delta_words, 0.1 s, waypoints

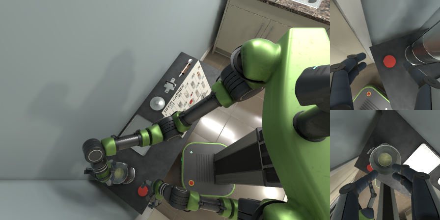R -297 890 37, 0 100 0, -14 0 99, 31, tips 0 -24 145, 12 24 147, -12 24 147. L -135 1004 -72, -57 77 -28, -50 -5 86, 82, tips 0 49 146, 12 -50 146, -12 -50 147. Base. Camera 1937, -4 92 38, 100 4 0

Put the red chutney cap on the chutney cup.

R up 6 tipaway 0 close 1t500499500i500500500m500500500 L left 9 down 25 away 3 tipaway 6 ccw 4 tipright 9 close 7t500498500i500505500m500503500 B500500501
